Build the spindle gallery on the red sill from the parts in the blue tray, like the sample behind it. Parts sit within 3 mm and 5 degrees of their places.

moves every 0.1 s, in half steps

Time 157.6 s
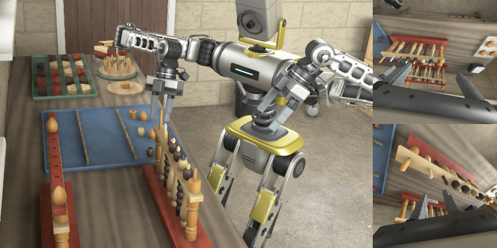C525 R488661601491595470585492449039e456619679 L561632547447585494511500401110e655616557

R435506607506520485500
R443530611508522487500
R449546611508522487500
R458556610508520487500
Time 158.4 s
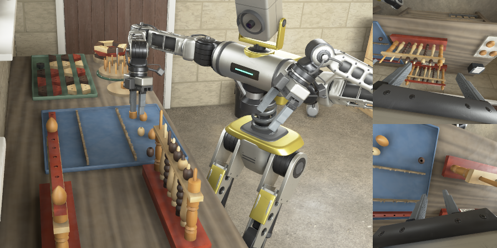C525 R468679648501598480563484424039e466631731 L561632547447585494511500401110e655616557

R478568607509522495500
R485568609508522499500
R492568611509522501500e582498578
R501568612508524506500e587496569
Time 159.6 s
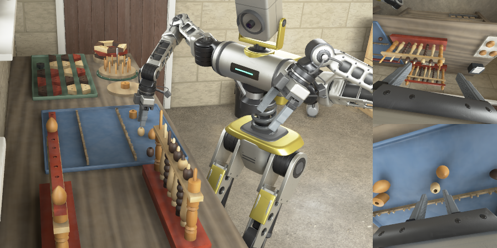C525 R468714701487599496528500404039e505627761 L561632547447585494511500401110e655616557

hold
hold
R499518498
R501536496
R501546496
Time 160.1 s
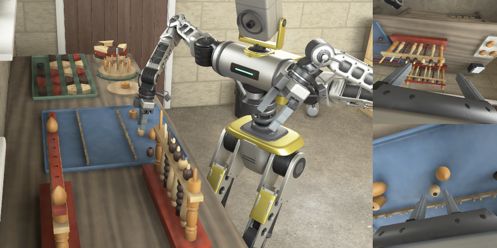C525 R468719700487599496528500404039e502627760 L561632547447585494511500401110e655616557

R499546498
R500534500
R500520500500502500500
hold
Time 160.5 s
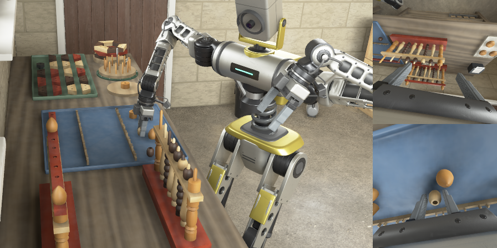C525 R468725700487599496527500404039e496629757 L561632547447585494511500401110e655616557

R500502500
hold
hold
R500500500500500500462
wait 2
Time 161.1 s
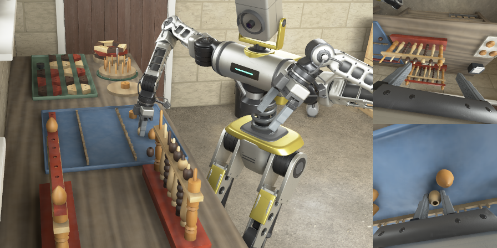C525 R468725700487599496527500404028e496629757 L561632547447585494511500401110e655616557

hold
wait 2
R500472500e522498509
R497444492500498500500e532494514
R488432458499490492500e496502499
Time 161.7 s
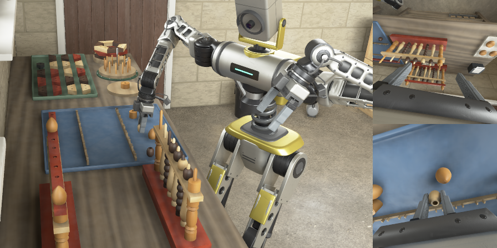C525 R468720700487599496528500404028e500628759 L561632547447585494511500401110e655616557

R476436417497482484500
R468446388495476480500
R468454378495474480500
R477454372497474484500
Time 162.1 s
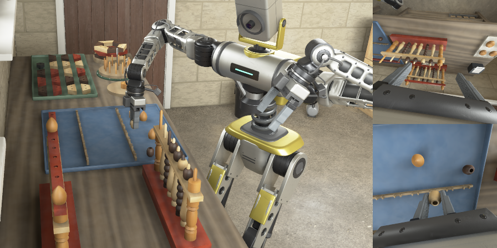C525 R462708679500600492542493410028e483632749 L561632547447585494511500401110e655616557

R489452370496474489500
R502448372496474495500
R512444375497476499500e427494398
R520440379497476503500e437486391
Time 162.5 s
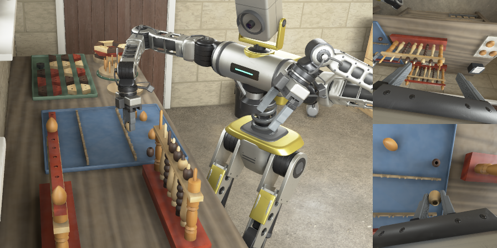C525 R462697652507599491558489419028e464633728 L561632547447585494511500401110e655616557

R527440381498476505500e451480388
R534440383498476505500e460478383
R539438385498476507500e471472379
R548438388497476510500e482466381
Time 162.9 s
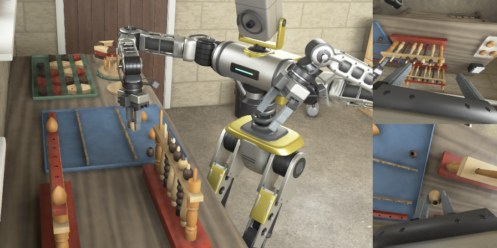C525 R469683627505600491572491431028e455628703 L561632547447585494511500401110e655616557

R558438393497474510500
R570438402497474510500
R579440409497474510500
R583446421497474510500
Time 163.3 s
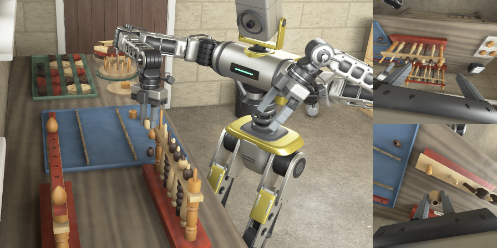C525 R483670605499599490584495446028e456620677 L561632547447585494511500401110e655616557

R583452433497476510500e532460409
R565472450496482508500
R543492466498488505500
R521504482499492503500
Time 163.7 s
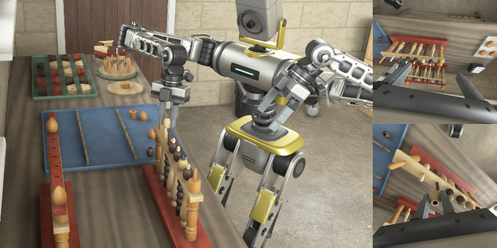C525 R497664594495599488591500458028e461615662 L561632547447585494511500401110e655616557

R508502493
hold
hold
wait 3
R501510502498500501500
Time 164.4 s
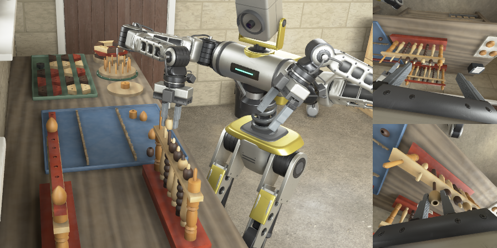C525 R498664593494599488592500460028e462615660 L561632547447585494511500401110e655616557

R501520502
R501530502
R500534500
R500546500
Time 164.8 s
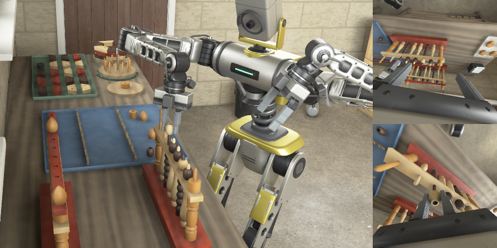C525 R498670593494599487592500460028e461617661 L561632547447585494511500401110e655616557

R500550500
R500540500
R500524500
R500510500
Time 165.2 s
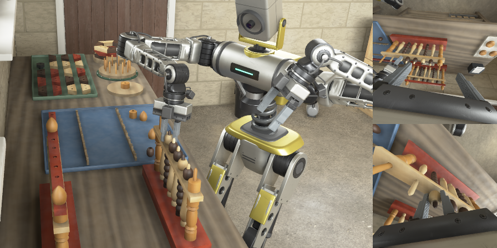C525 R498678593494599487592500460028e461622660 L561632547447585494511500401110e655616557

hold
hold
R500502500500500500511
hold
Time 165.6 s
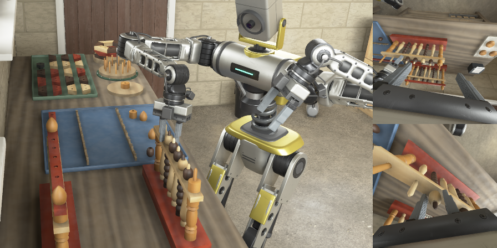C525 R498678593494599487592500460039e461622660 L561632547447585494511500401110e655616557

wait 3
R500500500
hold
hold
R501480504
R501458508
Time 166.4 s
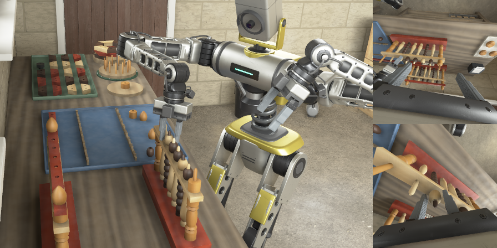C525 R498676594494599487592500460039e461621660 L561632547447585494511500401110e655616557

R494444515499496498500e495470523
R481440525499490498500e490470539
R462436543496482495500
R445440561496476493500
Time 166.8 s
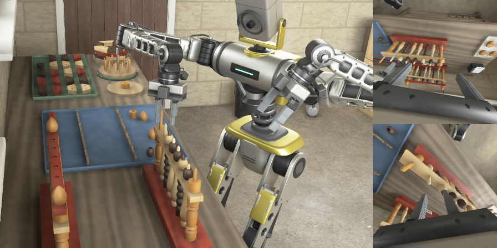C525 R493663601498599484595497469039e458616669 L561633547447585494511500401110e655616557

R429456577494470494500
R424480587494466494500
R431516596496466495500
R444548595495468498500e505542625
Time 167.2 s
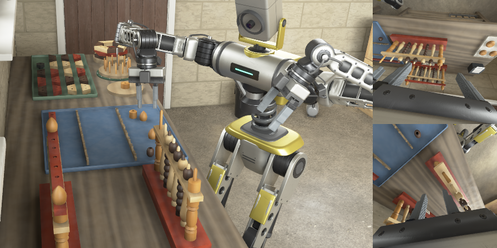C525 R478661620506598480599492492039e455621695 L561632547447585494511500401110e655616557

R466576590496472499500e516540619
R484592584496476501500
R498600579497478503500
R505604576497480503500
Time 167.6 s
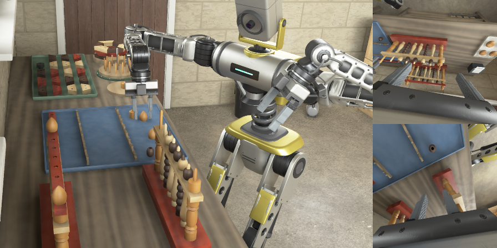C525 R475681638509597478599493510039e459630719 L561632547447585494511500401110e655616557

R513604576495480504500
R519604574496482506500
R522602571496484508500
R522598564496486508500
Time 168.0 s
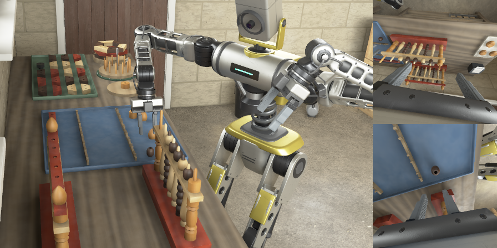C525 R479703653508597476597498523039e469634735 L561632547447585494511500401110e655616557

R517582549498488505500
R510562530499492503500
R505534513
hold
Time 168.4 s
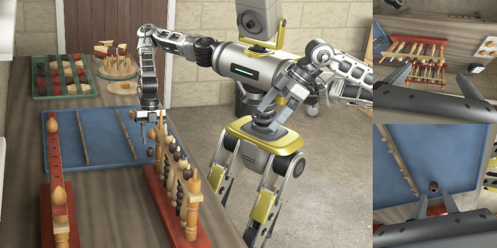C525 R481714659507597475596500528039e472634739 L561632547447585494511500401110e655616557

hold
R498500501
hold
R500500500
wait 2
R499518498
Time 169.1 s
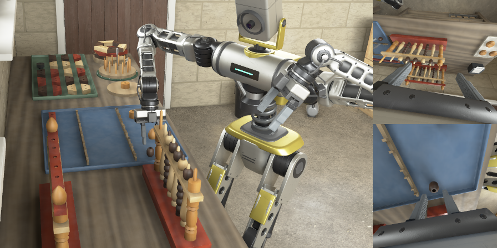C525 R481714659507597475596500528039e472634739 L561632547447585494511500401110e655616557

R499536496498500501500
R499546496
R500544500
R500534500
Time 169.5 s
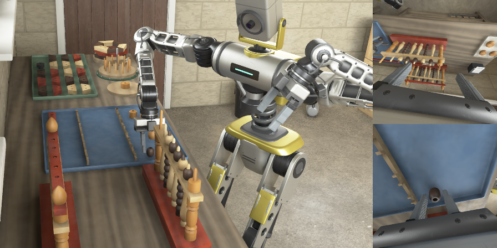C525 R481724658507597475596500528039e470637736 L561632547447585494511500401110e655616557

R500520500
hold
R500502500
hold
hold
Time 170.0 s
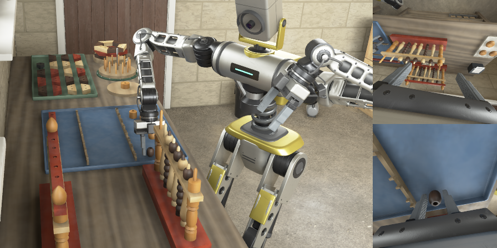C525 R481725658507596475596500528039e469638735 L561632547447585494511500401110e655616557

R500500500500500500462
hold
hold
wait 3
R500474500
